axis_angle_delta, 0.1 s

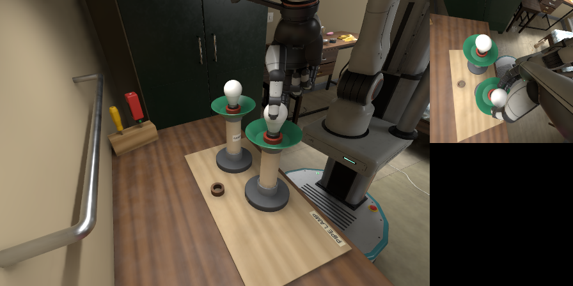R 527 36 306, 34 25 -90, -73 -53 -43, 59, tips 22 26 177, 34 107 178, 9 107 178, -14 57 92, -31 55 84. Base. Camera 889 346 555, -42 -69 -59, -83 56 -6

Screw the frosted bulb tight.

position: 0.1 -0.1 -0.1; rotation: -0.02 0.01 1.00 26.3; thumb: 0.0 0.0 0.0; index: 0.0 -0.1 0.0; middle: 0.0 0.0 0.0; ring: 0.0 0.0 0.1; little: 0.0 0.0 0.0
base: 0.0 0.0 0.0
